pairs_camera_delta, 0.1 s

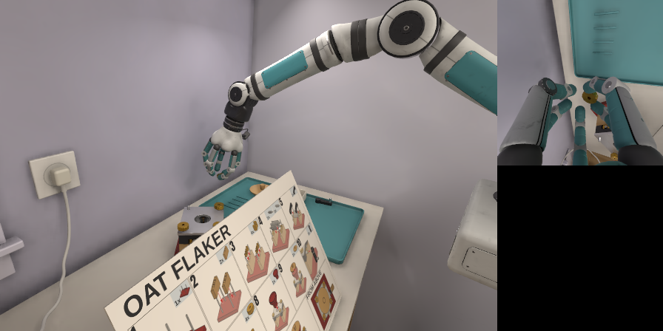R -100 18 870, -34 86 38, 5 42 -91, 32, tips 0 -23 145, 24 -11 145, 14 24 146, -12 17 144, -21 -7 144. Base. Camera 1259, 4 -93 -36

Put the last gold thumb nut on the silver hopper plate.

position x=-19 y=+6 z=-51 rotation rx=-0.5 ry=-12.3 rz=-2.9 grip=-2 thumb thumb_x=+0 thumb_y=+0 thumb_z=+0 index index_x=-3 index_y=+4 index_z=-1 middle middle_x=+0 middle_y=-5 middle_z=-1 ring ring_x=+0 ring_y=+0 ring_z=+0 little little_x=+0 little_y=+0 little_z=+0 | base forward=+0 left=+0 turn_left=+0.0
